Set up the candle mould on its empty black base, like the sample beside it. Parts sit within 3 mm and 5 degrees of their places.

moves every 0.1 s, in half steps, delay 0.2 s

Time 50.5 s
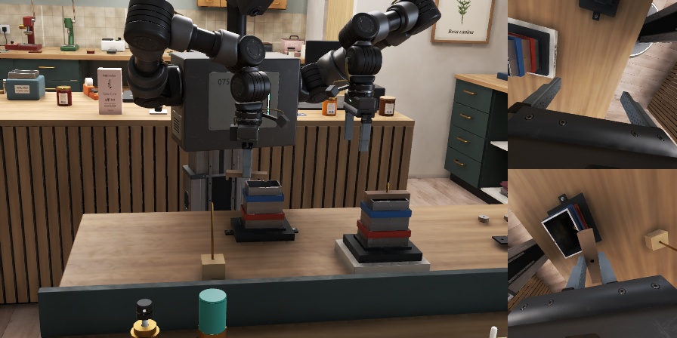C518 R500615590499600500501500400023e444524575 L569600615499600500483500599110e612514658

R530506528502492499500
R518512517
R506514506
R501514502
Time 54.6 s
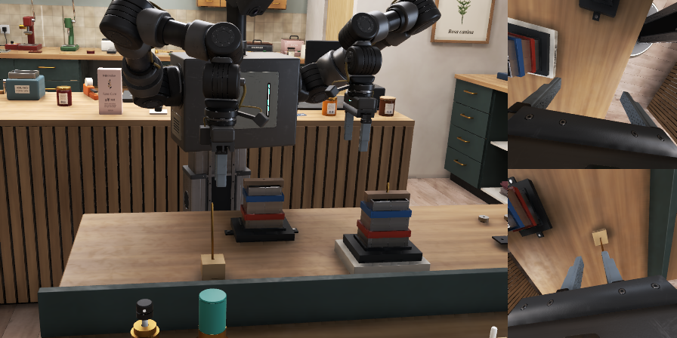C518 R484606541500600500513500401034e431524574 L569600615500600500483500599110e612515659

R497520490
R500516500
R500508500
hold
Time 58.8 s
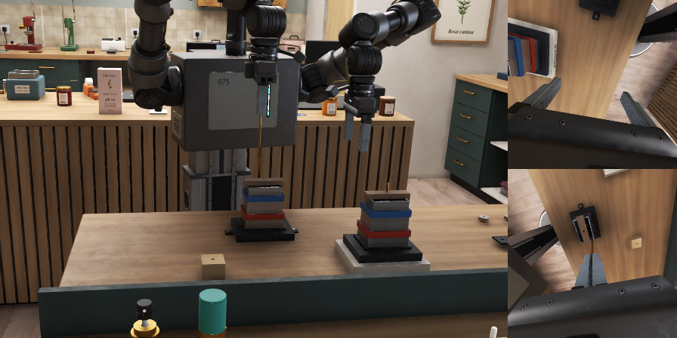C518 R507577594498600499513500401004e443499596 L569600615499600500483500599110e612515658

R506518513
R503516503
R501514502
R500510500
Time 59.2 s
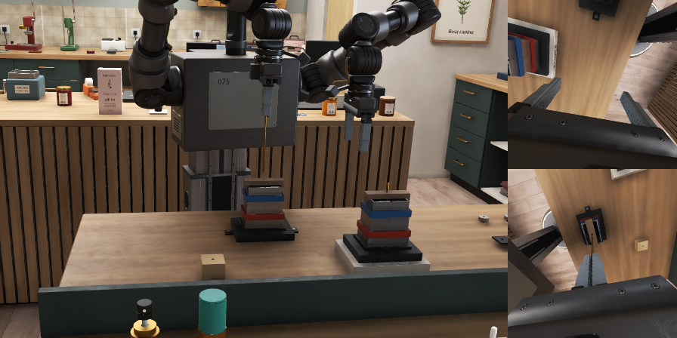C518 R510579599498600500513500401004e446499597 L569600615499600500483500599110e612514658

R500506500
R500502500
hold
hold
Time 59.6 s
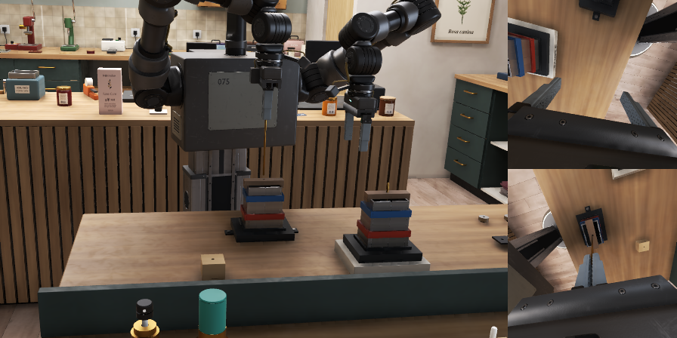C518 R510581599498600500513500401004e447501595 L569600615499600500483500599110e612514658

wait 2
R500504500
R500508500
R500510500
R500510500
R500512500
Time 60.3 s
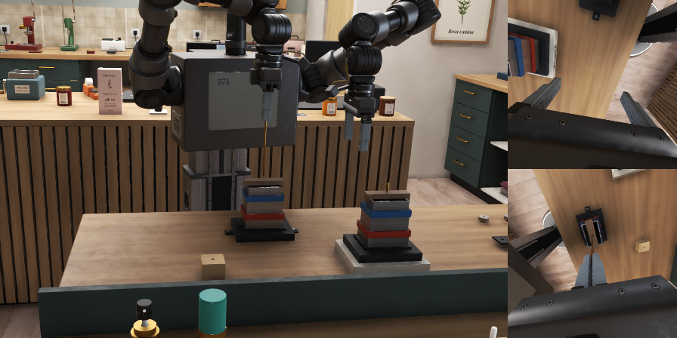C518 R510582599498600500513500401004e447501595 L569600615499600500483500599110e612515658

R500512500
hold
hold
hold
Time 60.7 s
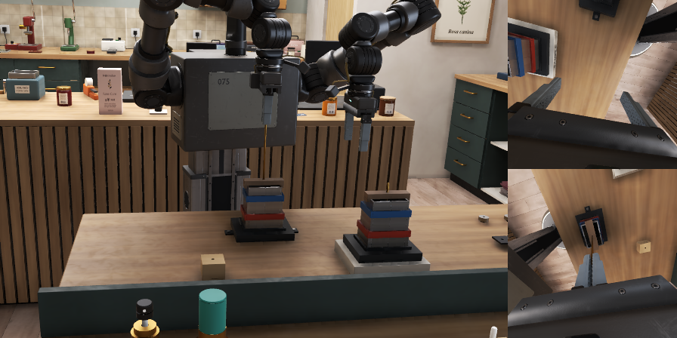C518 R510584599498600500513500401004e448503594 L569600615499600500483500599110e612514658

R498520501
R500544500
R499566498
R499578498e522538470
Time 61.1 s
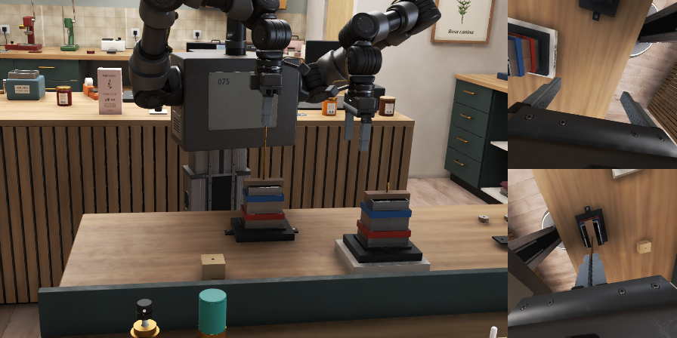C518 R510586599498600500513500401004e448503593 L569600615499600500483500599110e612514658

R500582500
R501582502
R501568502
R500556500
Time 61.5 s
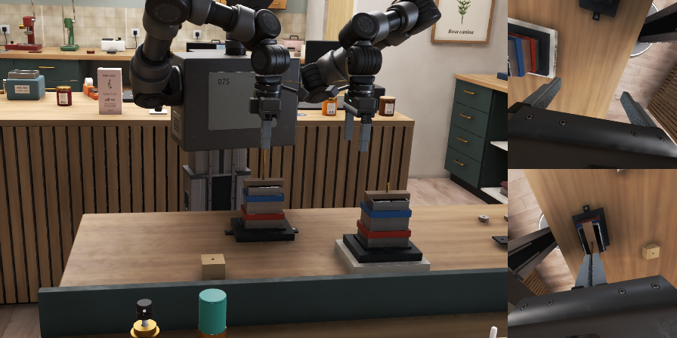C518 R510604599498600500513501401004e454514584 L569600615499600500483500599110e612514658

R500536500
R500522500
R500514500
R498512501
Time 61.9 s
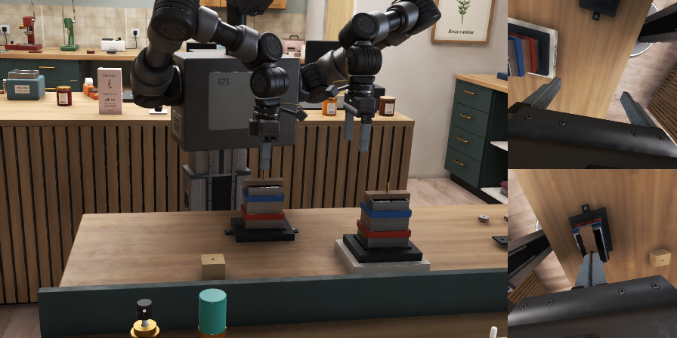C518 R510614599498600500513501401004e456519581 L569600615499600500483500599110e612514658

hold
hold
hold
R500506500
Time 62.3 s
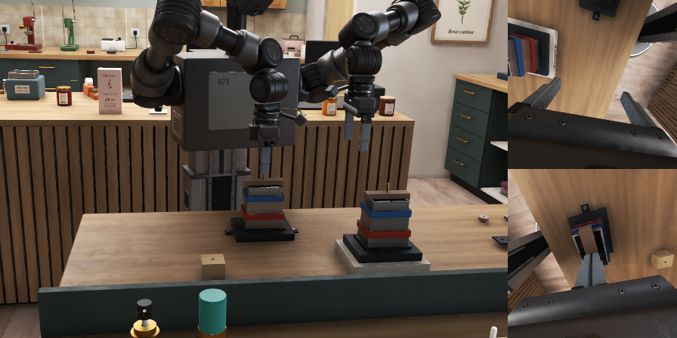C518 R510617599498600500513500401004e457521581 L569600615499600500483500599110e612514658

R500514500
R500514500
R500508500500500500515
hold
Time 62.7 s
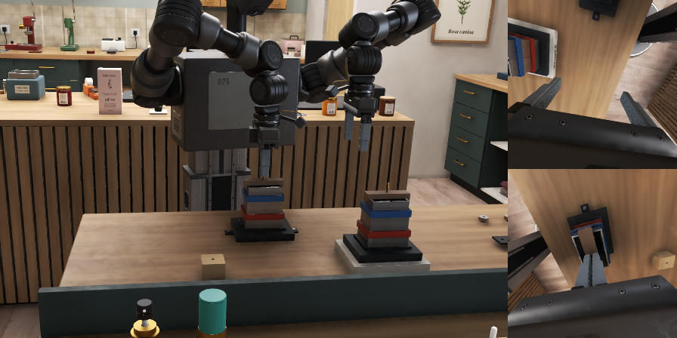C518 R510618599498600500513500401004e457522580 L569600615499600500483500599110e612514658

hold
hold
hold
hold
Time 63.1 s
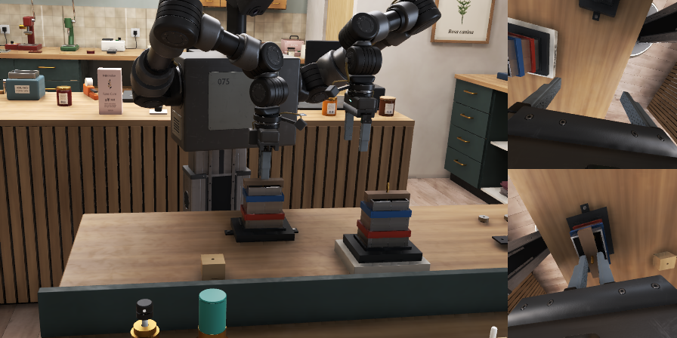C518 R510619599498600500513500401019e458523580 L569600615499600500483500599110e612514658

R500484500e495482510
R498464501
R496446499
R488442495500500500540
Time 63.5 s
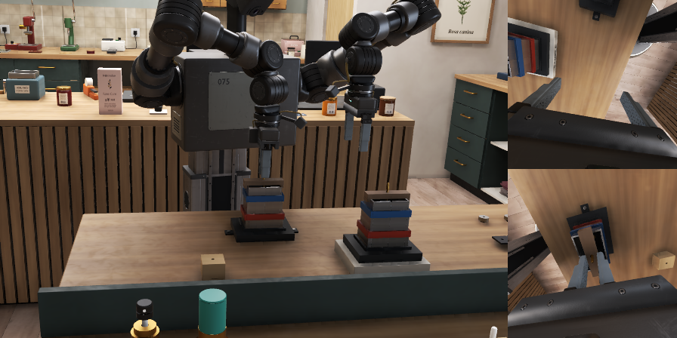C518 R510617599498600500513500401019e458521580 L569600615499600500483500599110e612514658

R465448482500500500540
R439460467500500500540
R410470453500500500540
R393480446499500498540e382490493
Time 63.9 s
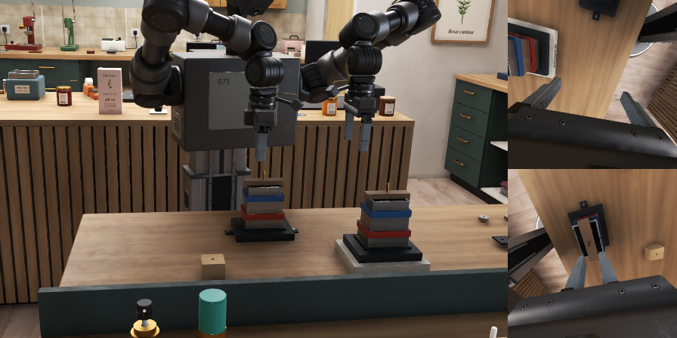C518 R505606597498600500513500401032e450514583 L570600615499600500483500599110e612514658

R386486444499500498540e375496497
R393488446500500500540e383504501
R405490452500500500532e401510504
R420492460e416510507
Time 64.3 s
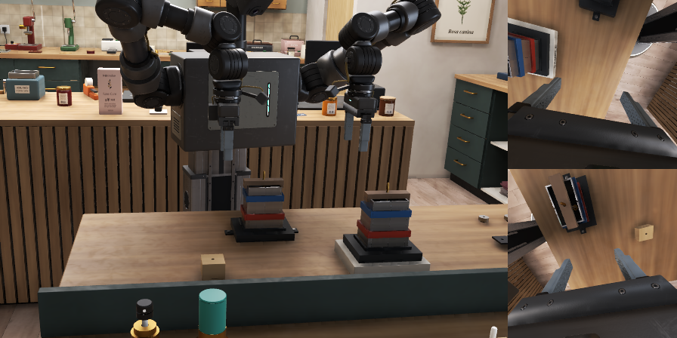C518 R483602585500600500513500401085e426512581 L569600615499600500483500599110e612514658

R437494467e438508509
R455494476
R470496484
R482496489
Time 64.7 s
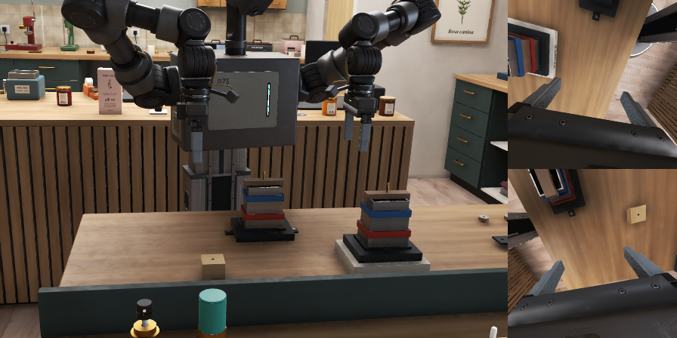C518 R467600577500600500513500401110e408515582 L569600615499600500483500599110e612515658

R492498494
R497500499
hold
hold
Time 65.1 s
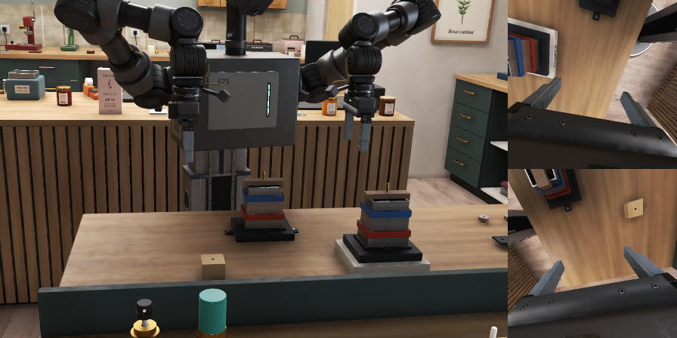C518 R464599575500600500513500401110e403515583 L569600615499600500483500599110e612515658

hold
hold
hold
hold
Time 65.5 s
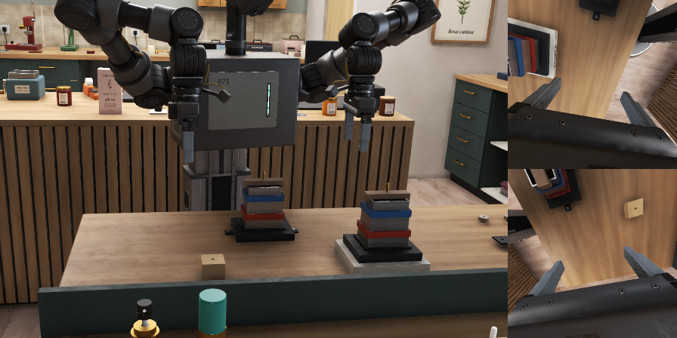C518 R464600575500600500513500401110e403515583 L569600615499600500483500599110e612515658

hold
hold
hold
hold
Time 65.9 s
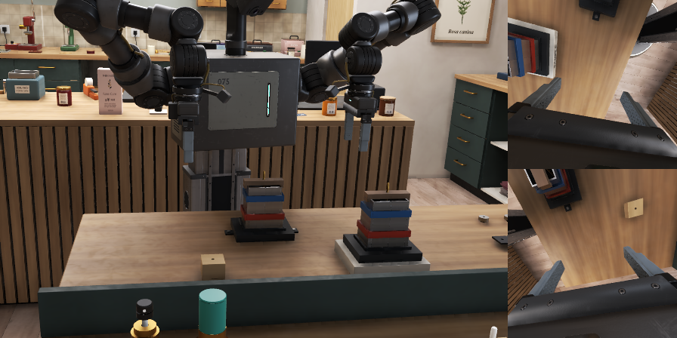C518 R464600575500600500513500401110e403515583 L569600615499600500483500599110e612514658

done
